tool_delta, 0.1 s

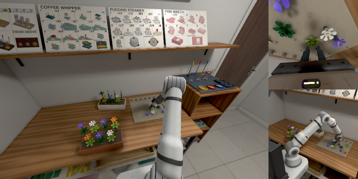R 181 706 704, -41 87 29, -57 0 -82, 26. Base. Camera 765, 0 56 83, 100 0 0

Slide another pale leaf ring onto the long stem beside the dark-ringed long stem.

R500499510 B500500500
